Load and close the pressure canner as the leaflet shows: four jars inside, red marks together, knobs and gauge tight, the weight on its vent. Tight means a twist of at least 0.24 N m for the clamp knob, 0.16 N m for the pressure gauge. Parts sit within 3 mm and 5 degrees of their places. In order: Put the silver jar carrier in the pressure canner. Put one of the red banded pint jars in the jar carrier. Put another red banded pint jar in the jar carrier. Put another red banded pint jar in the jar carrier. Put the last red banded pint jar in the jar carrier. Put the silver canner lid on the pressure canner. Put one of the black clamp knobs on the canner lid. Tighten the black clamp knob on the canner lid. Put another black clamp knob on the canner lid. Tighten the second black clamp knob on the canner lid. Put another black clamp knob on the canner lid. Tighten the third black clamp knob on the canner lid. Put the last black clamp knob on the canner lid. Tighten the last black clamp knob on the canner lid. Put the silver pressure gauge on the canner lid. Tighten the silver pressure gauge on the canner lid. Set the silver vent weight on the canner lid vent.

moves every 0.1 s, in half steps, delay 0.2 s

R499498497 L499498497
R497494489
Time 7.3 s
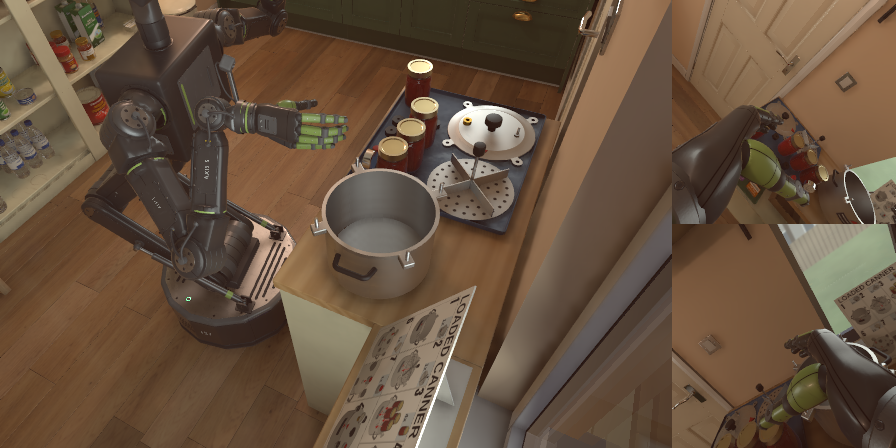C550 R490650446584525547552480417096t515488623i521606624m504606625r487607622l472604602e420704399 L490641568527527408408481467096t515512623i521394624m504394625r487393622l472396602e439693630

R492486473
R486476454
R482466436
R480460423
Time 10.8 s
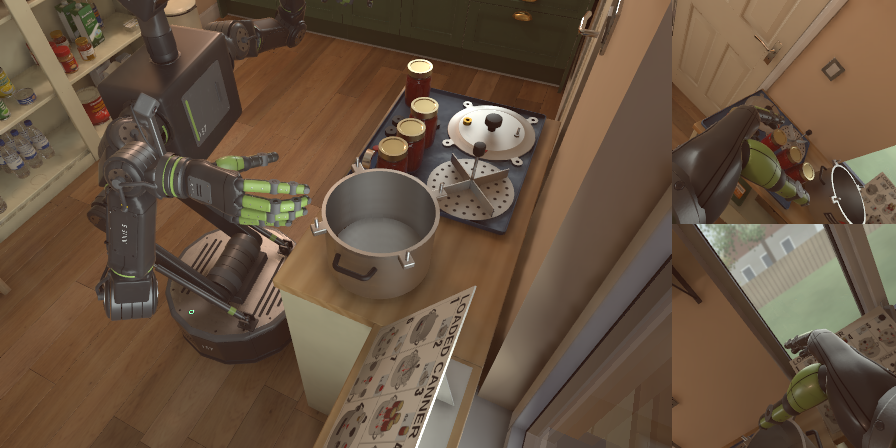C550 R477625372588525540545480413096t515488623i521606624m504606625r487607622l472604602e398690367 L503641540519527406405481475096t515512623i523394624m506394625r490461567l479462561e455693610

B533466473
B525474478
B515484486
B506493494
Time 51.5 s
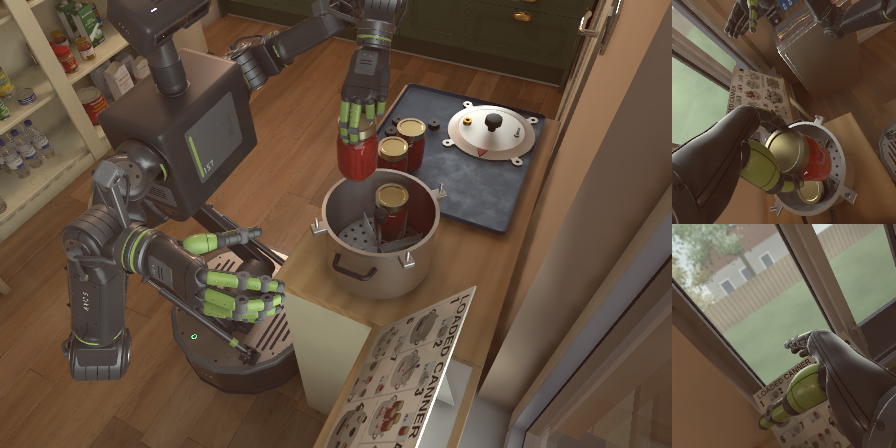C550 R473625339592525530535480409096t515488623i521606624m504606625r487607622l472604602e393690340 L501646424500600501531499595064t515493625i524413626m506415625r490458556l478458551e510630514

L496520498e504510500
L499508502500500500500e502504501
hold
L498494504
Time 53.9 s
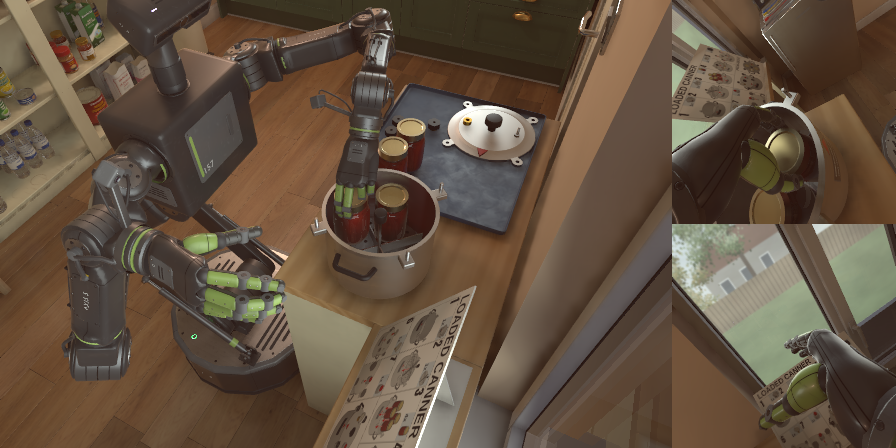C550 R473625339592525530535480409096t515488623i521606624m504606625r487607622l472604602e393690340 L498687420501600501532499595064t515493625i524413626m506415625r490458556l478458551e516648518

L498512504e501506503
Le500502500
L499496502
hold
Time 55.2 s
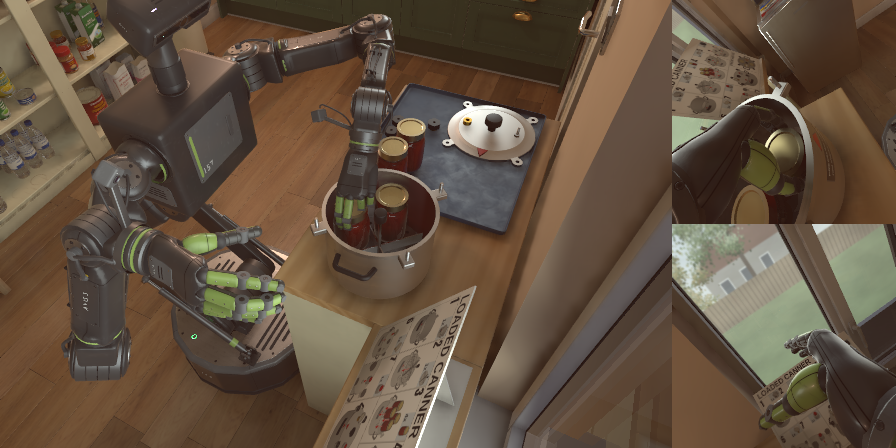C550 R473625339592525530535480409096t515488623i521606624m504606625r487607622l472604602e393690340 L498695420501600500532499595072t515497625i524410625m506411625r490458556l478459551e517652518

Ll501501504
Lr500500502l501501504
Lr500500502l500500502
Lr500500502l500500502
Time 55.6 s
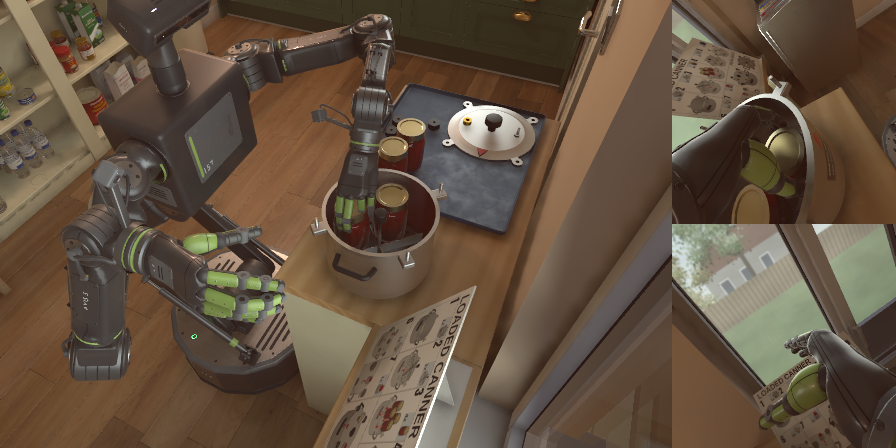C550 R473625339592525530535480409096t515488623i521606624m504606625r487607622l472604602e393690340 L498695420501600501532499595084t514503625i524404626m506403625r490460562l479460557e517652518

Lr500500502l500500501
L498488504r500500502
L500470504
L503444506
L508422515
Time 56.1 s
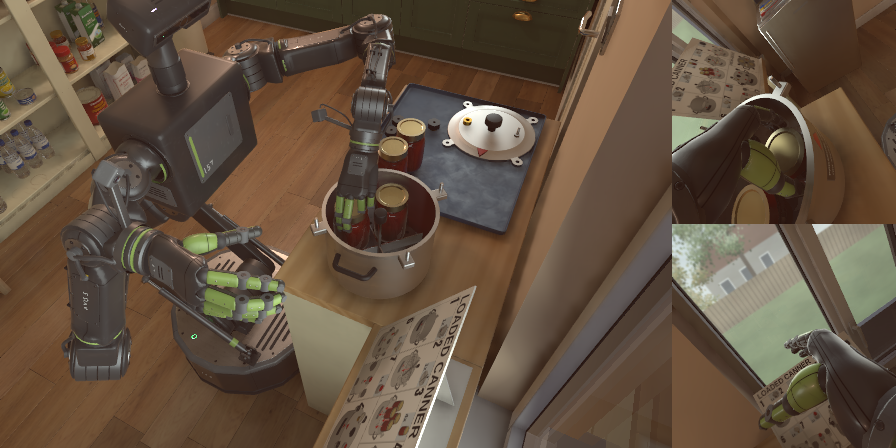C550 R473625339592525530535480409096t515488623i521606624m504606625r487607622l472604602e393690340 L498695420501600501532499595084t514503625i524404626m506403625r490460565l478461560e517651518

L517414532498500499500e490466527
L530422555494500499500e488476551
L537442570488496498500
L539466578478488495500
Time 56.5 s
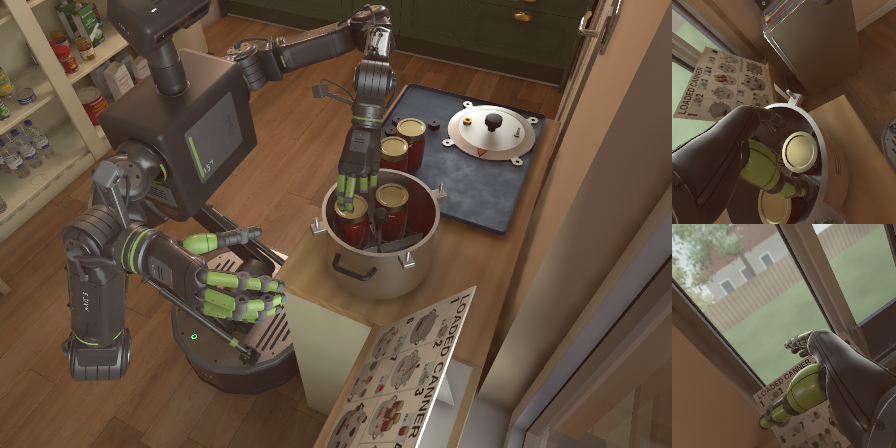C550 R473625339592525530535480409096t515488623i521606624m504606625r487607622l472604602e393690340 L500680423502600500532499595084t514503625i524404626m506403625r490460566l479461560e515646521

L538488577473484492500
L537500575473482490500
L539508576476480489500
L541514579480476491500e446530600
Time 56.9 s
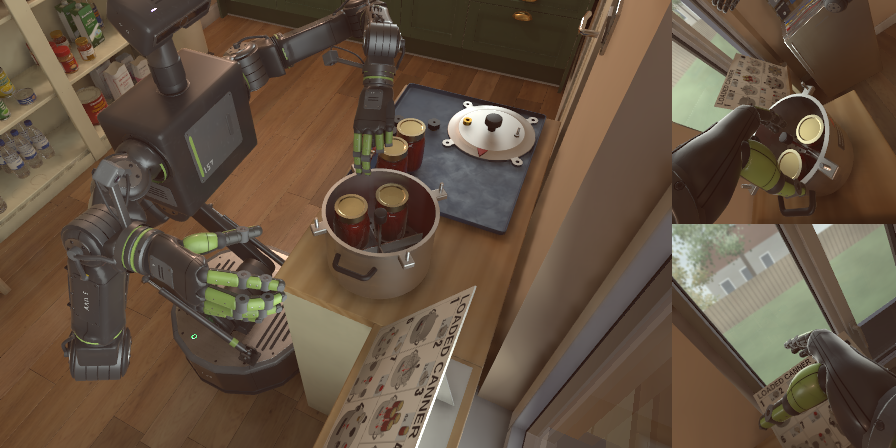C550 R473625339592525530536480409096t515488623i521606624m504606625r487607622l472604602e393690340 L509672438506599485525513596084t514503625i524404626m506403625r490460566l479461560e511649541

L545520586487474495500
L545522588498474499500
L546524582511474506500
L543520571518476512500
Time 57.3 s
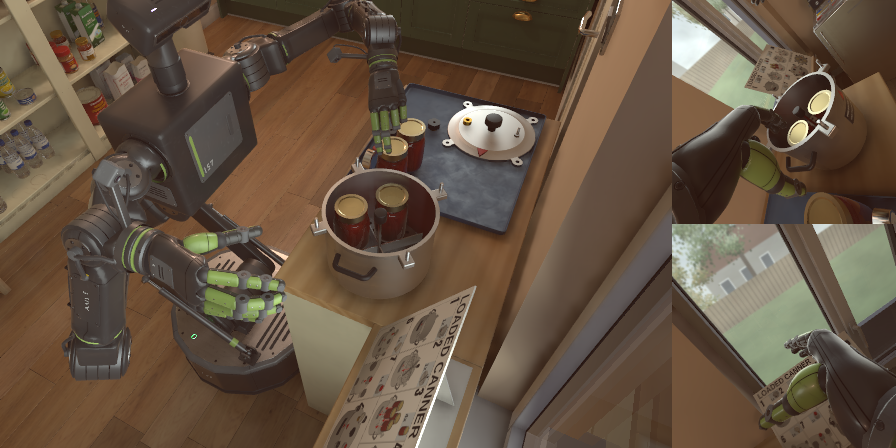C550 R473625339592525530535480409096t515488623i521606624m504606625r487607622l472604602e393690340 L519675454516595472509527596084t514503625i524404626m506403625r490460566l479461560e500656562

L541518563523478517500
L540516560524480520500
L538516559522484519500
L535516558517488514500
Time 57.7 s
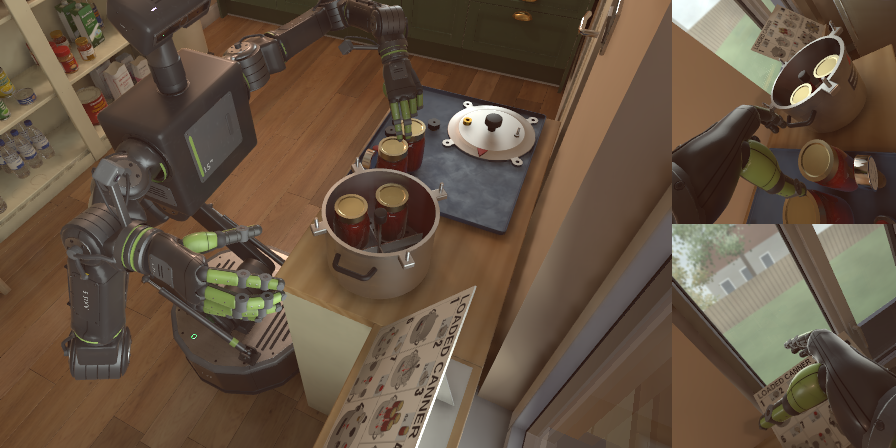C550 R473625339592525530535480409096t515488623i521606624m504606625r487607622l472604602e393690340 L529680471512598486490515598084t514503625i524404626m506403625r490460566l479461560e495658568

L528514549512492511500
L519508533
L511502517
L503500506
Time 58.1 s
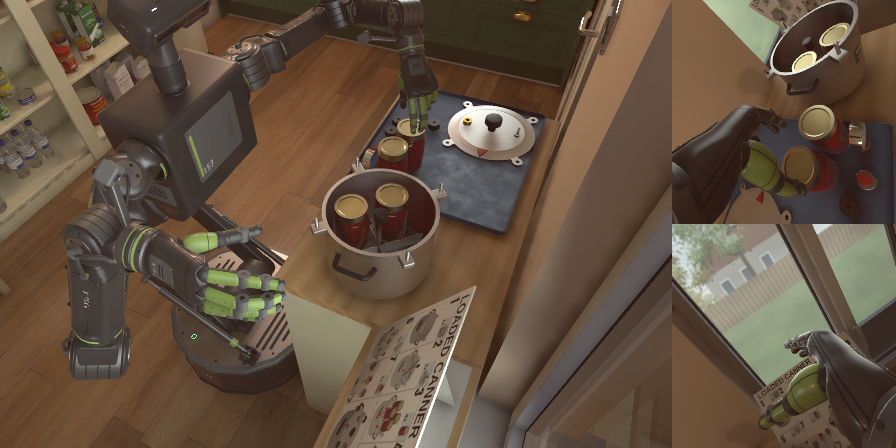C550 R473625339592525530535480409096t515488623i521606624m504606625r487607622l472604602e393690340 L536684483501600499479501598084t514503625i524404626m506403625r490460566l479461560e494659569

hold
L497498501
hold
hold
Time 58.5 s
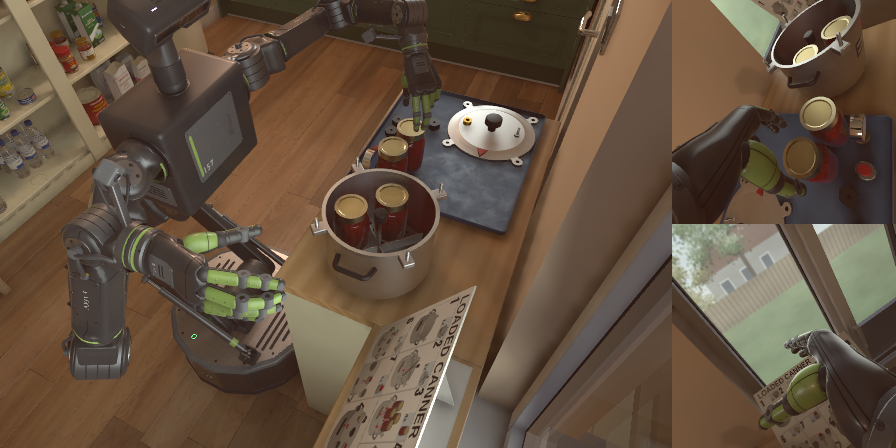C550 R473625339592525530535480409096t515488623i521606624m504606625r487607622l472604602e393690340 L538684485501600500479500598084t514503625i524404626m506403625r490460566l479461560e494659569

hold
L499498497
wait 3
L497514501
L497530501
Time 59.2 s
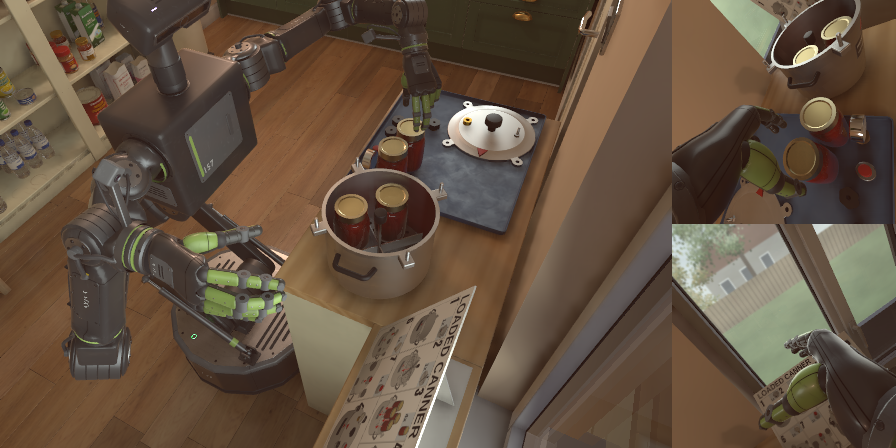C550 R473625339592525530535480409096t515488623i521606624m504606625r487607622l472604602e393690340 L538684485501600500479500598084t514503625i524404626m506403625r490460566l479461560e494659569

L497540501e492500507
L498542499e495502504
L500534500
L499526502
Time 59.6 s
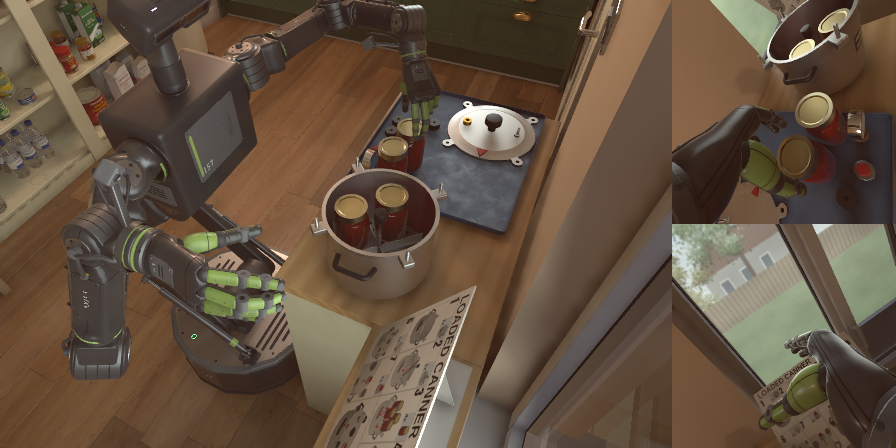C550 R473625339592525530535480409096t515488623i521606624m504606625r487607622l472604602e393690340 L538690485501600500479500598084t514503625i524404626m506403625r490460566l479461560e493660570

L499516502
L497512501
L498506499
hold
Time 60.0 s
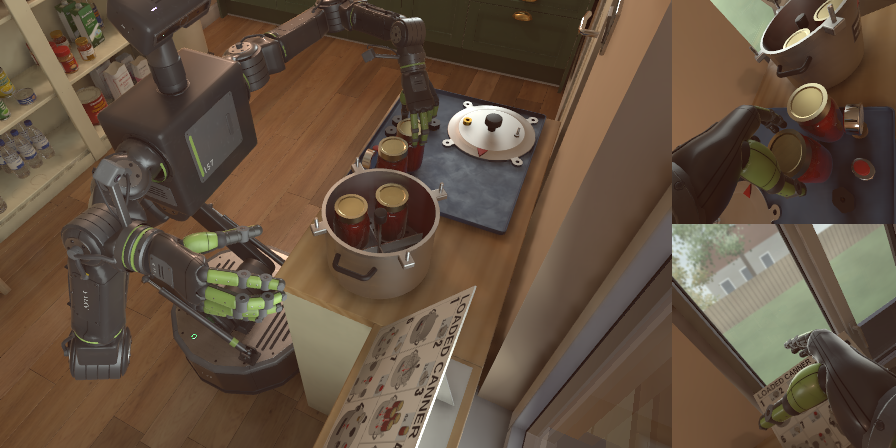C550 R473625339592525530535480409096t515488623i521606624m504606625r487607622l472604602e393690340 L538696485501600500479500598084t514503625i524404626m506403625r490460566l479461560e492661571

hold
hold
Lt501496500i500504500m500505500
hold
Li500504500m500505500
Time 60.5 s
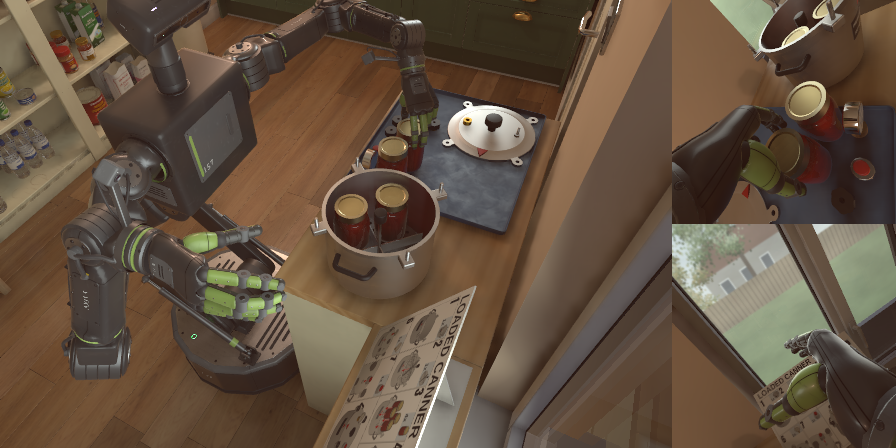C550 R473625339592525530535480409096t515488623i521606624m504606625r487607622l472604602e393690340 L538697485501600500479500598084t514503625i524404626m506403625r490460566l479461560e492661571

Lt500497500i500504500m500505500
Lt500497500i500504500m500505500
Lt500497500i500504500m500505500
Lt500502500i500504500m500505500
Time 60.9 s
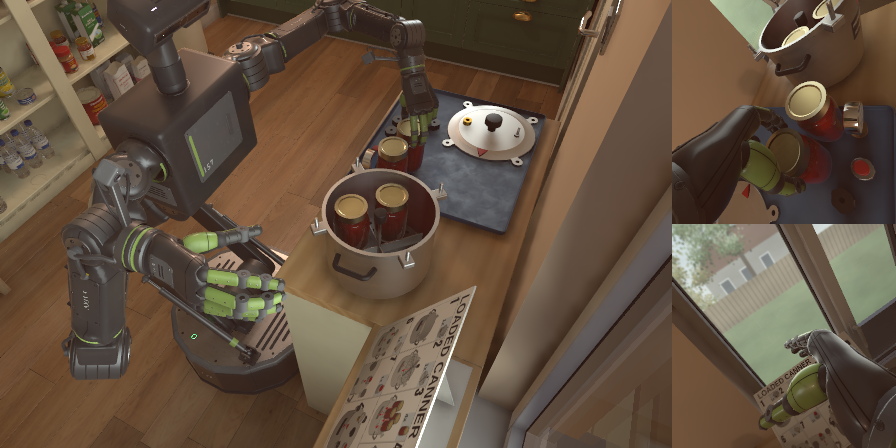C550 R473625339592525530535480409096t515488623i521606624m504606625r487607622l472604602e393690340 L538697485501600500479500598073t515498625i524410626m506411625r490460566l479461560e492661571

Li500504500m500505500
Li500505500m501500500
Lm500499500
Lt500495500i500502500m500503499
Lt501479500i499509500m500511498r500499498l500500498
L499488502t502465497i499516498m500517496r500500497l501500497
L499476502t502462496i498519498m500519496r500500497
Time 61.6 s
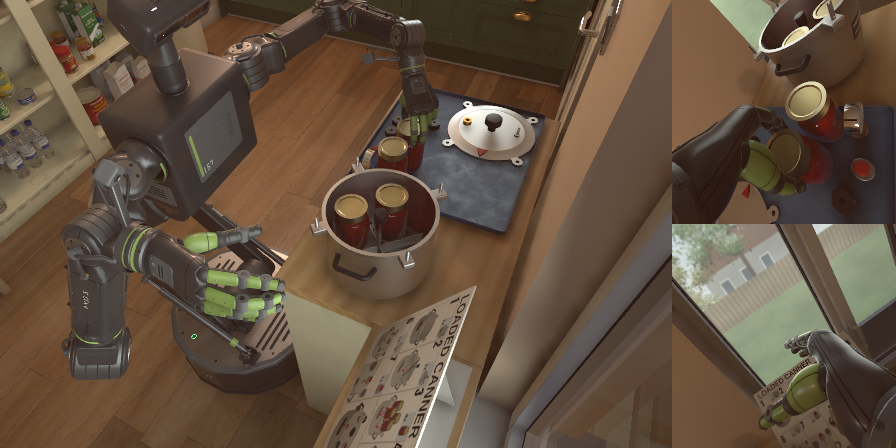C550 R473625339592525530535480409096t515488623i521606624m504606625r487607622l472604602e393690340 L538697484501600500479500598068t515498625i524415626m506415625r490460566l479461560e492661571

L498450499t502462494i498521497m499520495r500500497l501499497
L496426498500502500500r500500497
L496400500500504500500r500500497l500500498
L496388500500508500500r500500497l500500498
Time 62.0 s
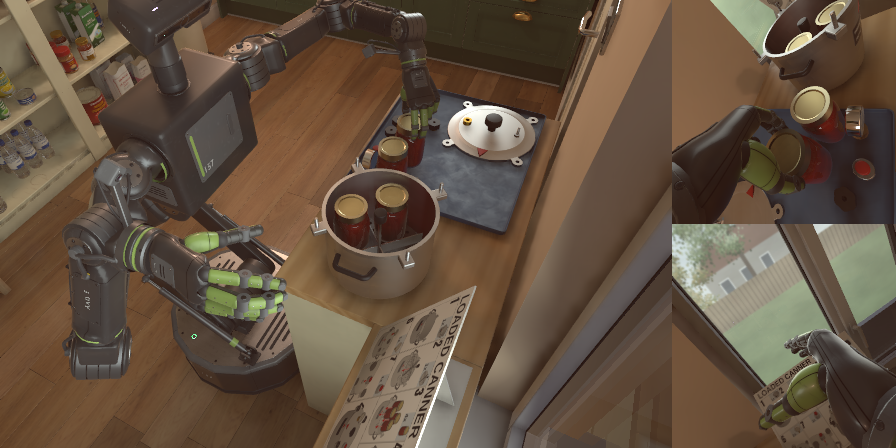C550 R474625339592525530535480409096t515488623i521606624m504606625r487607622l472604602e393690340 L538691485501600500479500598065t516496625i524416625m506417625r490460562l479460556e493660570

L495386493500512500500e523462469
L493392483500516500500t501462494r500499497l500499498e529458459
L492404459500518500500e533456447
L490418435500518500500
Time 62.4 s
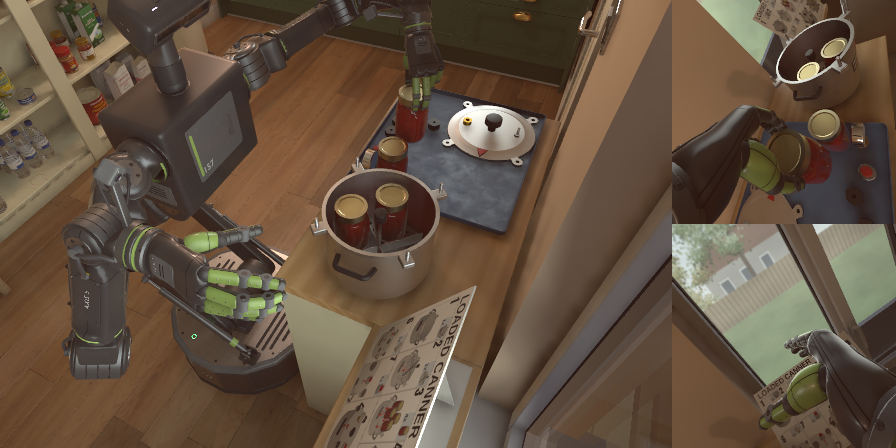C550 R473625339592525530535480409096t515488623i521606624m504606625r487607622l472604602e393690340 L537669484501600500486500599065t516496625i523416625m506417625r490460559l479460553e497655565

L487440415500516500500r499499499l500499499
L486462404500516500500
L487474398500518500500
L487478398498518499500r500498499l500500499e527474417
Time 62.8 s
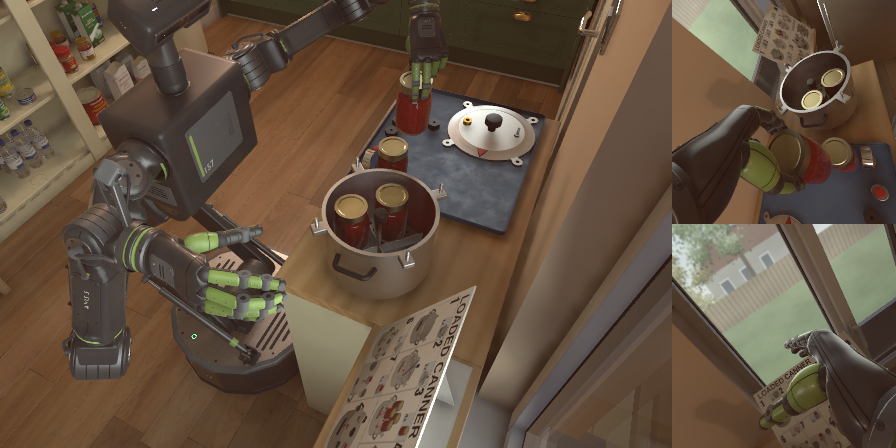C550 R473625339592525530535480409096t515488623i521606624m504606625r487607622l472604602e393690340 L535654469501600500499500600065t515496625i523416625m506417625r490459557l478459552e505645552

L487480398499518497500e520472413
L486482399499516497500e516474408
L485482398500516500500e509478403
L485480398500518500500e503478397
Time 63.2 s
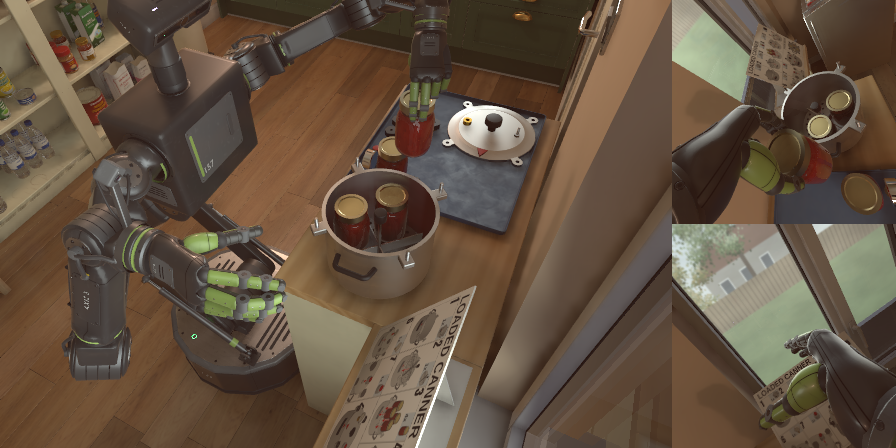C550 R473625339592525530535480409096t515488623i521606624m504606625r487607622l472604602e393690340 L533651446501600500513499599065t515496625i523416625m506417625r490457556l478458551e511640533

L487480398498518499500e496482393
L488482400498516499500e488482389
L487488402499512497500e478482390
L486496408499508497500e474490397
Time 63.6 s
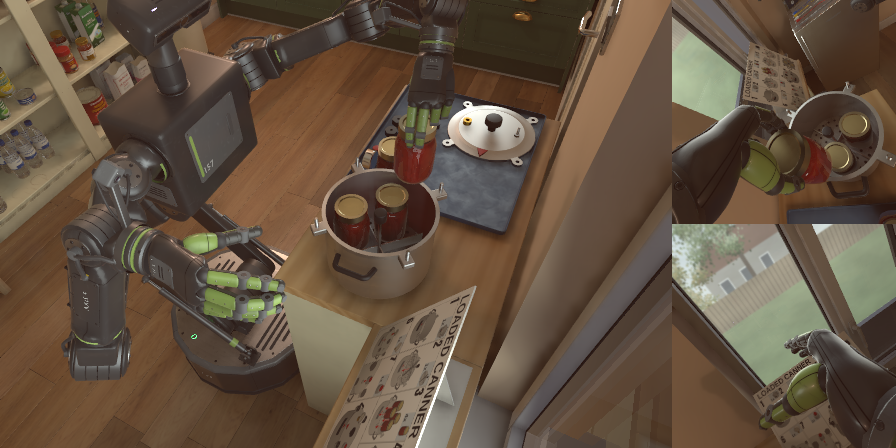C550 R473625339592525530535480409096t515488623i521606624m504606625r487607622l472604602e392690340 L530648423500600500526500597065t515496625i523416625m506417625r490457556l478458551e512635510

L489510433500506500500e478502427
L495522459e488510459
L500522484e498512487
L498516499
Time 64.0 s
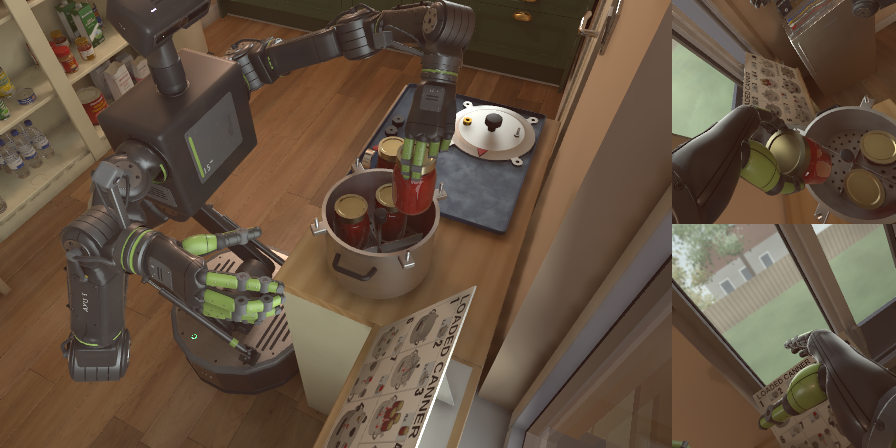C550 R473625339592525530535481408096t515488623i521606624m504606625r487607622l472604602e392690340 L527649406500600500532499595065t515496625i523416625m506417625r490457556l478458551e508633489

L498506504
hold
hold
Lt500462495m500519496
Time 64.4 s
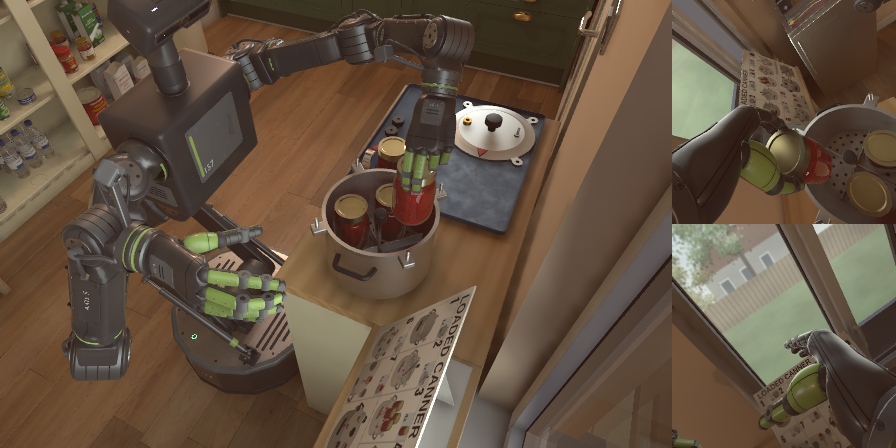C550 R473625339592525530535480409096t515488623i521606624m504606625r487607622l472604602e393690340 L527654404500600500532500595065t515496625i523416625m506417625r490457556l478458551e508635488

hold
hold
L499494506
L498494508
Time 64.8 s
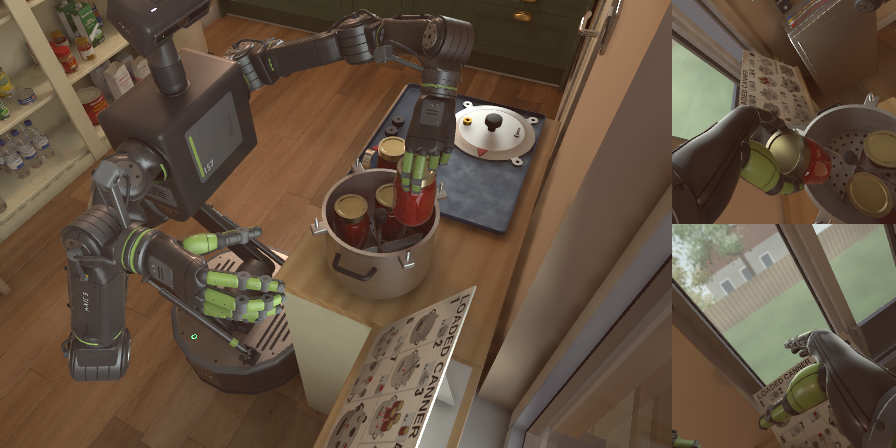C550 R473625339592525530535480409096t515488623i521606624m504606625r487607622l472604602e392690340 L527654403500600500532500595065t514496625i523416625m506417625r490457556l478458551e508635488

hold
Lt503461494i499519497
hold
hold
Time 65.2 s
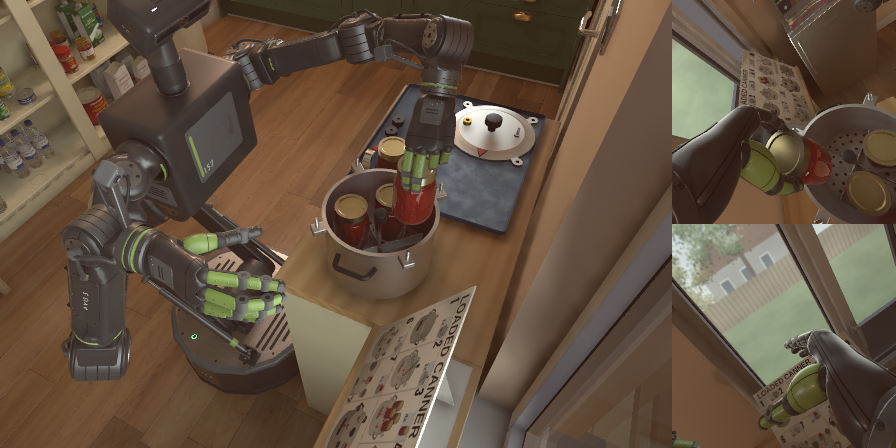C550 R473625339592525530535480409096t515488623i521606624m504606625r487607622l472604602e392690340 L527654404500600500532500595065t513497625i523417625m506417625r490457556l478458551e509635489

L497518501499500497500
L496548500
L497574501
L499588502e520548527
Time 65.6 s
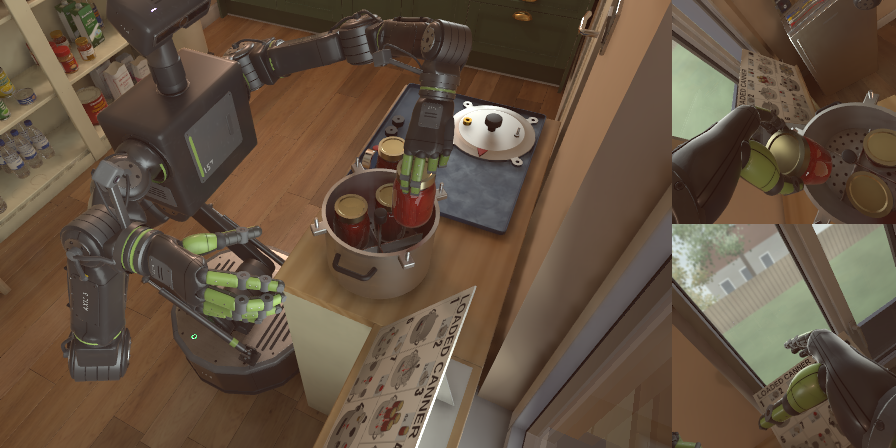C550 R473625339592525530535480409096t515488623i521606624m504606625r487607622l472604602e392690340 L527658404502600500532500595065t513496625i524417625m506417625r490457556l478458551e509636490

L500594504t504461494e518548526
L497592505e515548522
L496582503e511546517
L498568504e509538509
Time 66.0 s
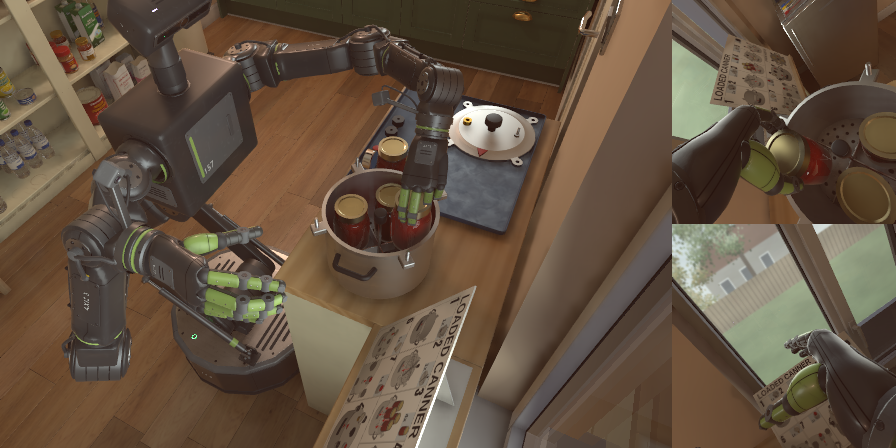C550 R473625339592525530535480409096t515488623i521606624m504606625r487607622l472604602e393690340 L527675404501600500532500595065t514496625i524417625m506417625r490457556l478458551e514647495

L498550504e505526503
L498532504e502518505
L499516502e501512498
L498510504e501508498
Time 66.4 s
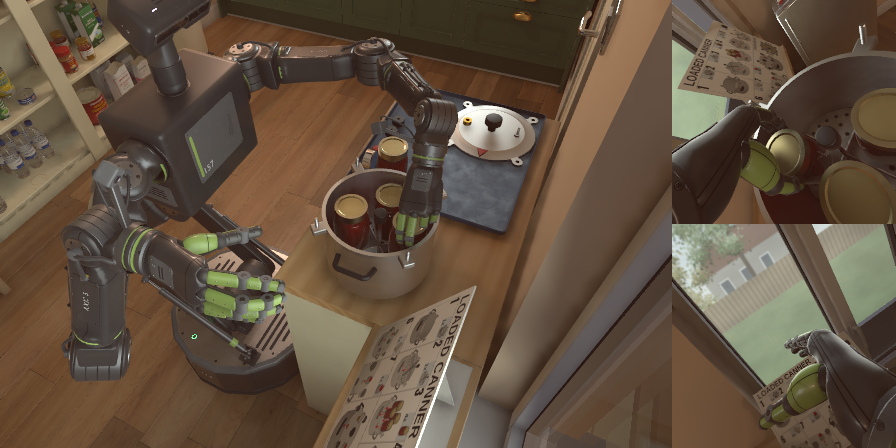C550 R473625339592525530535480409096t515488623i521606624m504606625r487607622l472604602e392690340 L527693404501600500532500595065t515496625i524417625m506417625r490457556l478458551e516655498

Le500506500
L498498504
hold
hold
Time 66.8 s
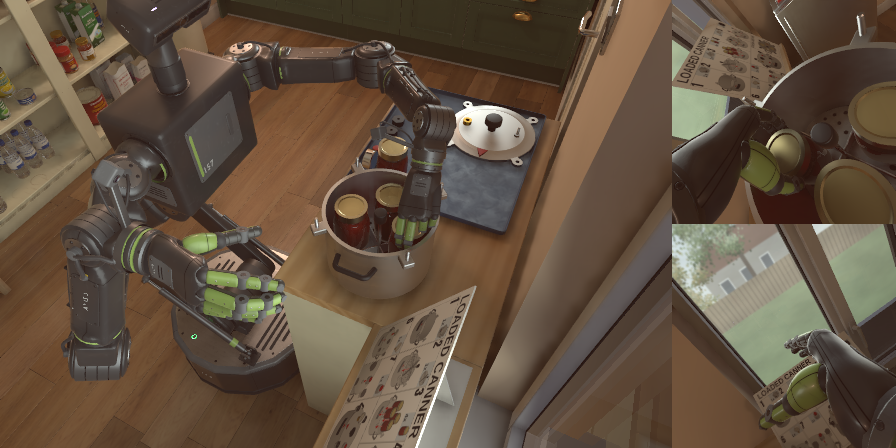C550 R473625339592525530535480409096t515488623i521606624m504606625r487607622l472604602e392690340 L527695404501600499532500595065t515496625i524417625m506417625r490457556l478458551e516657499

L499494502
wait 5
Lt504461494
hold
L498498504t502472498i498514499m500513498
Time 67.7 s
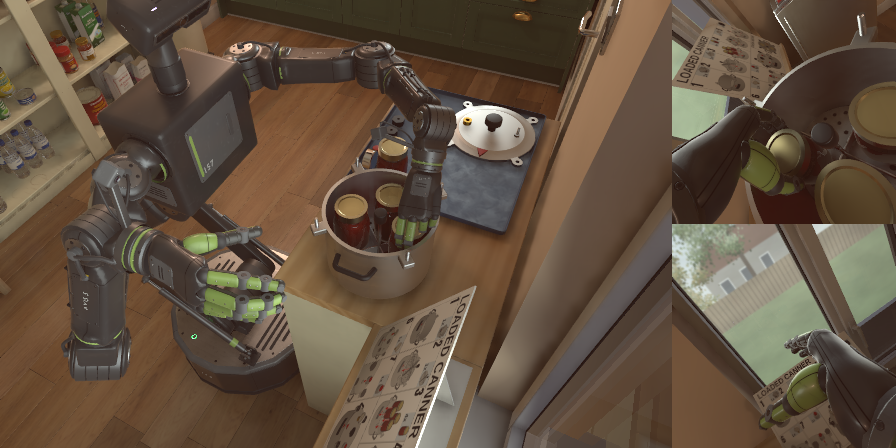C550 R473625339592525530535480409096t515488623i521606624m504606625r487607622l472604602e392690340 L527695404501600499532500595065t515496625i524417625m506417625r490457556l478458551e516657499

Lt500492500i500504500m500504499
Lt499501500i500499500m500499500
Lt499503500i500497500m500497500
Lt499505500i500494500m500494500
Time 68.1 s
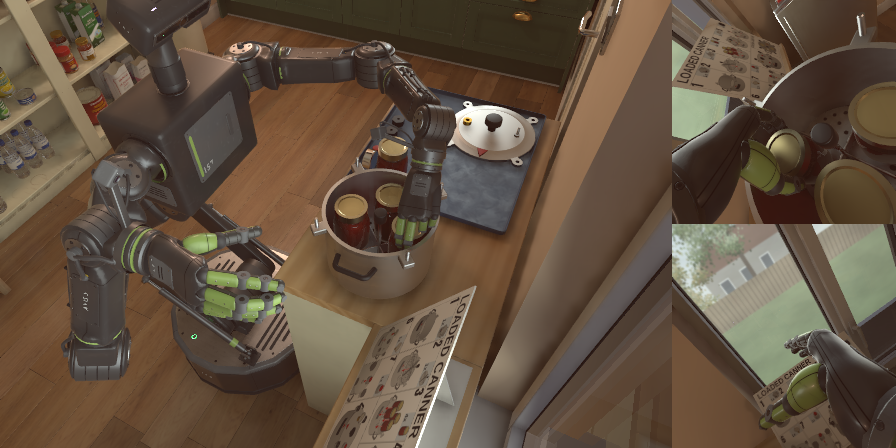C550 R473625339592525530535480409096t515488623i521606624m504606625r487607622l472604602e392690340 L527695404501600499532500595067t515498625i524416625m506416625r490457556l478458551e516657499

Lt500508500i500487500m500486500r500501502l500501501
Lt500505500i500490500m500489500r500502506l501502505
Lt500499500i500495500m500494500r500502504l501501504
Lr500502506l501502504
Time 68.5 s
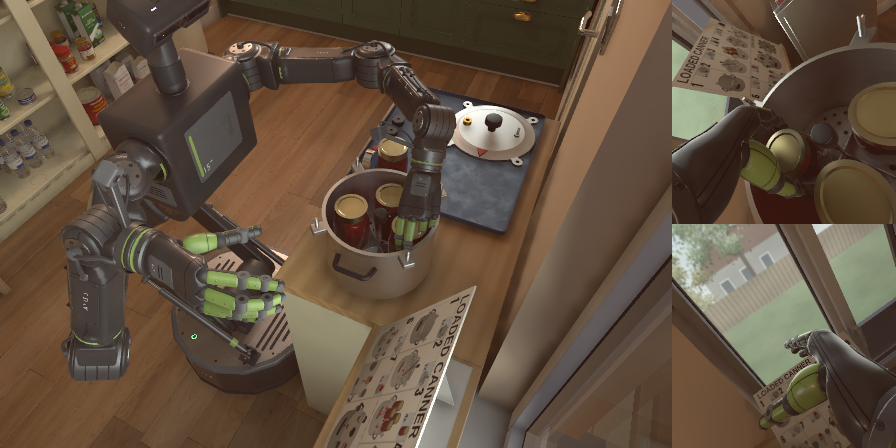C550 R473625339592525530535480409096t515488623i521606624m504606625r487607622l472604602e392690340 L527695404501600499532500595085t515505625i524405626m506406626r490457557l478459551e516657499

Lr500501505l500501505
hold
hold
Lm500501500r500500501
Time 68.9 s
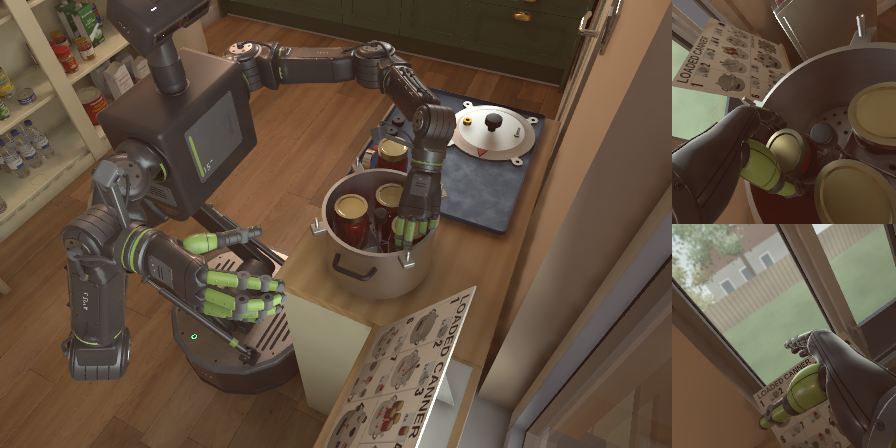C550 R473625339592525530535480409096t515488623i521606624m504606625r487607622l472604602e392690340 L527695404501600499532500595084t515503625i524403626m506403626r490460564l478461558e516657499

Lr500500501l501500500
L500498500
hold
Lm500499500
hold
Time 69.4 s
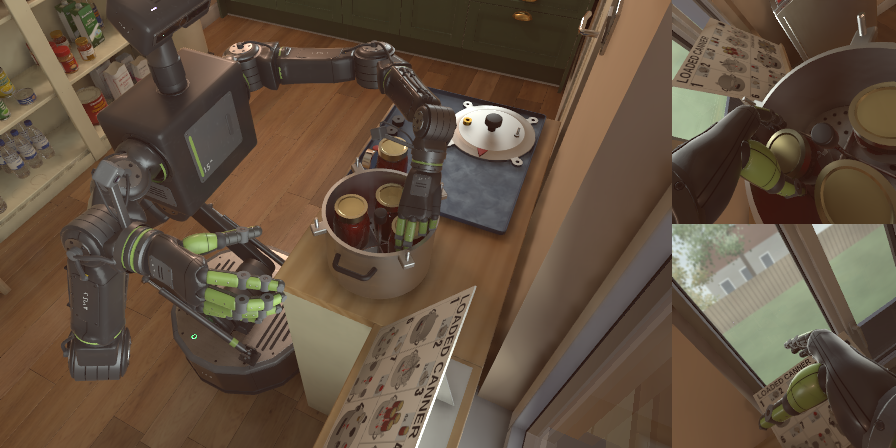C550 R473625339592525530535480409096t515488623i521606624m504606625r487607622l472604602e392690340 L527695404501600499532500595084t515503625i524403626m506405626r490460566l479461559e516657498

hold
L500482504m500498499
L500464509
L498444529
L496436553500498500500
L497442573500488500500m500501501
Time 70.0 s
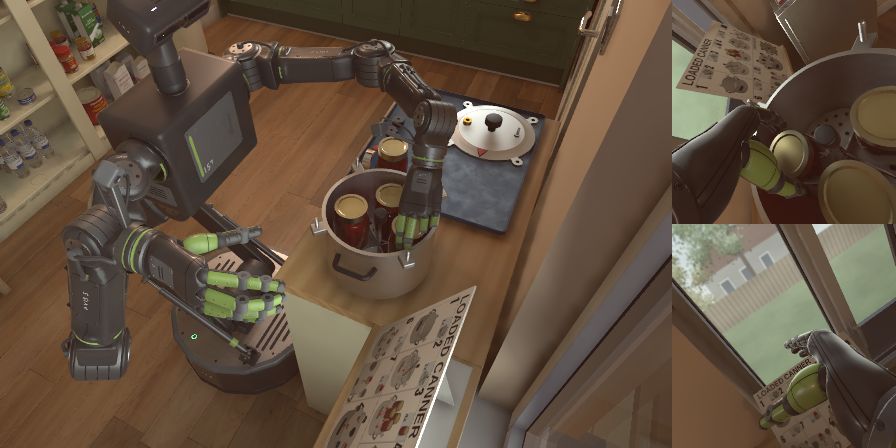C550 R473625339592525530535480409096t515488623i521606624m504606625r487607622l472604602e392690340 L527692404501600499532500595084t515503625i524403626m507403625r490460566l479461559e516656499

L495456584499478502500e501476587
L495468584499470502500e495476593
L495476577502466501500
L495482572502466501500
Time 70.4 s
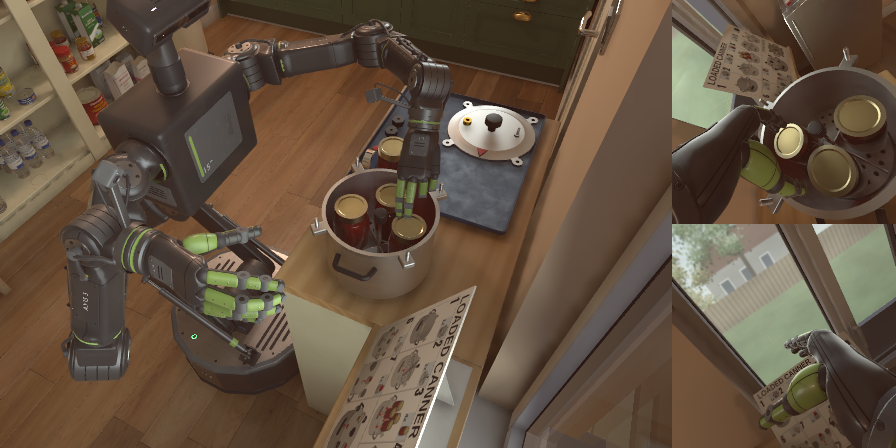C550 R473625339592525530535480409096t515488623i521606624m504606625r487607622l472604602e392690340 L527680418502600499524500597084t515503625i524403626m507403626r490460566l479461559e517651513

L494486574499466502500
L497488578499466502500
L497490578502466501500
L495492577502466501500
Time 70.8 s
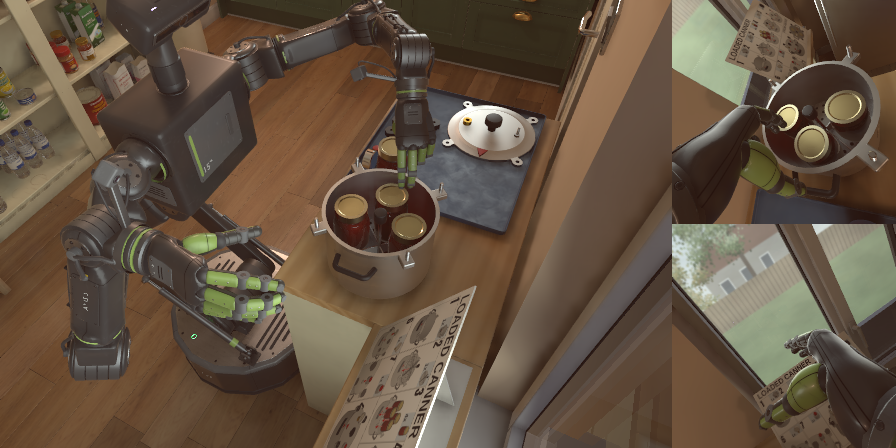C550 R473625339592525530535480409096t515488623i521606624m504606625r487607622l472604602e392690340 L526676434501600499498501600084t515503625i524403626m507404626r490460566l479461559e514648531

L494498579500466500500e467500573
L494506586500472500500e461504577
L495514588502478501500
L497528576502488501500
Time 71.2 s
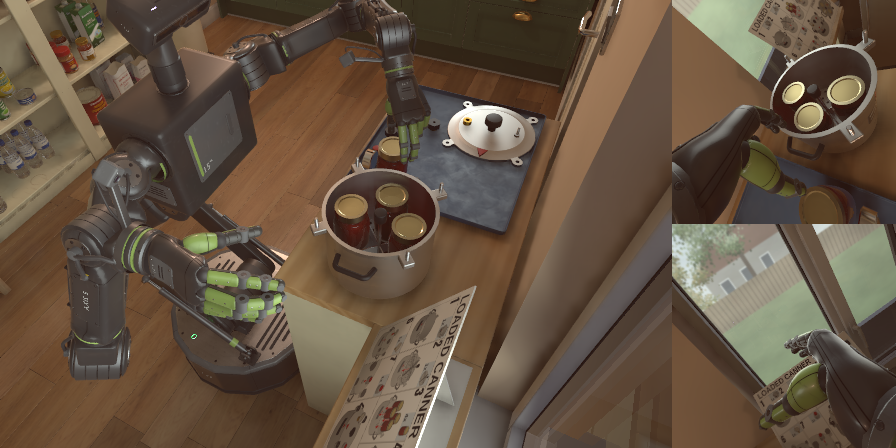C550 R473625339592525530536480409096t515488623i521606624m504606625r487607622l472604602e392690340 L525675451501600500472500596084t515503625i524403626m507404626r490460566l479461559e508648548

L497538555
L497534530
L498524512
hold
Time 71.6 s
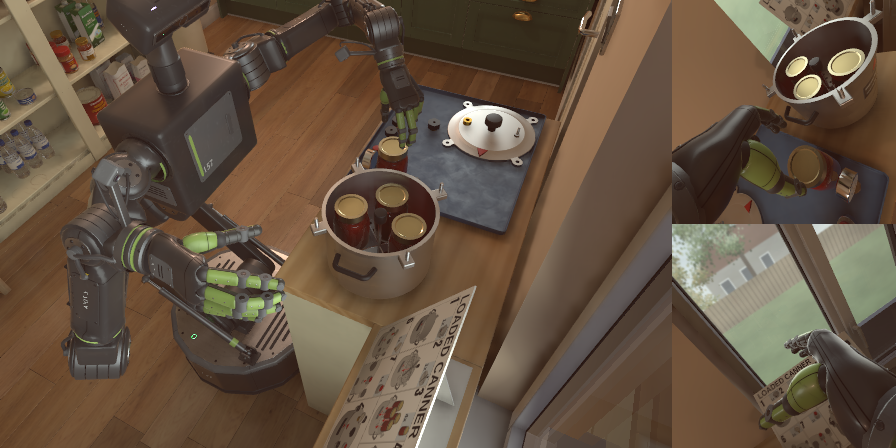C550 R473625339592525530535480409096t515488623i521606624m504606625r487607622l472604602e393690340 L525681467501600500462500593084t515503625i524403626m507404626r490460566l479461559e500652562

L500502500
hold
hold
L499514502500498500500
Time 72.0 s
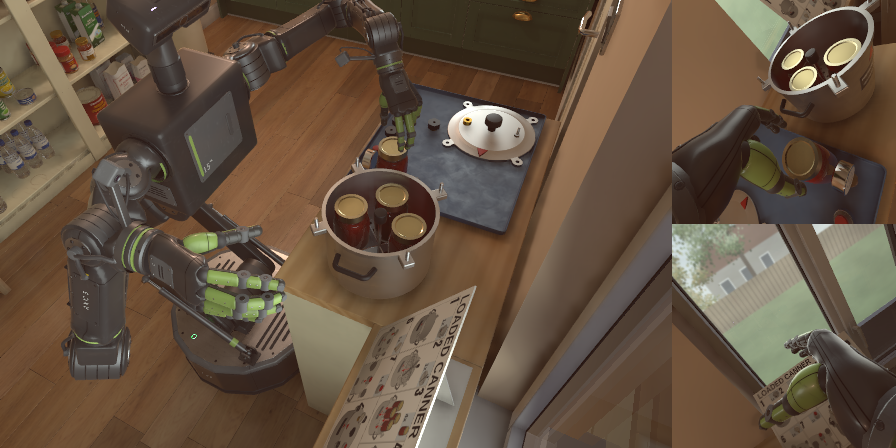C550 R473625339592525530535480409096t515488623i521606624m504606625r487607622l472604602e393690340 L525684468501600501462500593084t515503625i524403626m507404626r490460566l479461559e499654563

L499530502
L499540502
L499542502
L499534502
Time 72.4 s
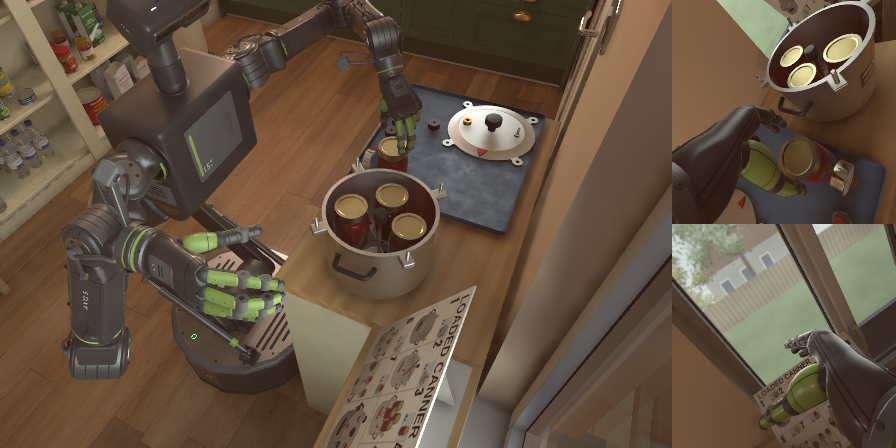C550 R473625339592525530535480409096t515488623i521606624m504606625r487607622l472604602e393690340 L525688468501600501462500592084t515503625i524403626m507404626r490460566l479461559e499655564

L497524501
L497516501
L499512502
L499506502
